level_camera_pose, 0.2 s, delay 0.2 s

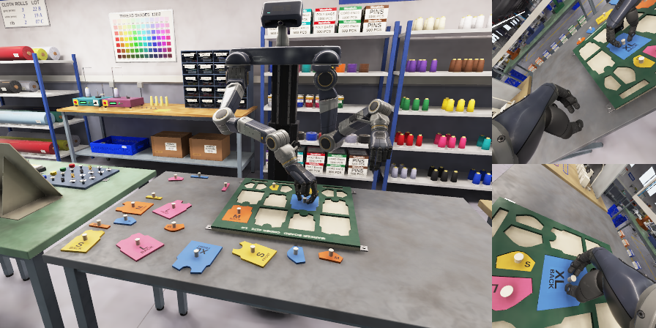R 211 479 986, 1 100 -1, 77 -1 -64, 22, tips 15 29 125, 24 65 125, 7 66 125, -10 41 62, -21 39 57. L 498 395 1101, 0 100 0, 26 0 97, 21, tips 15 -28 125, 23 -65 125, 6 -65 125, -10 -41 66, -21 -39 60. Base. Camera 513, 0 33 94, 100 1 0
R553620496501600499577499436022t500500500i500500500m500500500r500500500l500500500 L625599525500600500526500597021t500500500i500500500m500500500r500500500l500500500 B500500500

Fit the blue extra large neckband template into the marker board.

R553618497501600499577499436024t500498500i500502500m499501500r500500504l500500502 Lt500499499i500501500m500501500l501500500
